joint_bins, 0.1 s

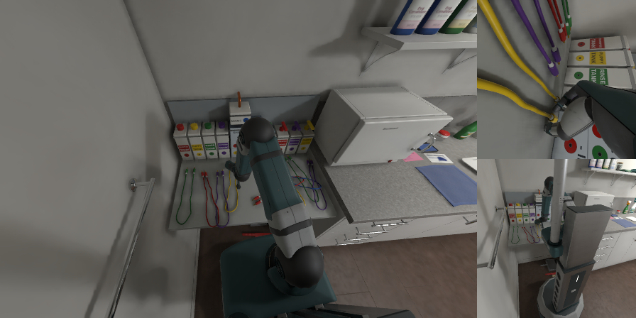R joints -9 55 114 -45 -56, 638 74 863, 55 -42 -72, 63 78 3, 14, tips 14 26 124, 15 68 125, 6 44 68. Torso joints 712. Base. Head -10 49. Camera 16 160 1661, 64 -11 -76, -17 -99 0

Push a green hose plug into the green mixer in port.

128 128 128 128 128 38 128 128 128 128 127 128 128 127 130 128 128 128 128 128 128
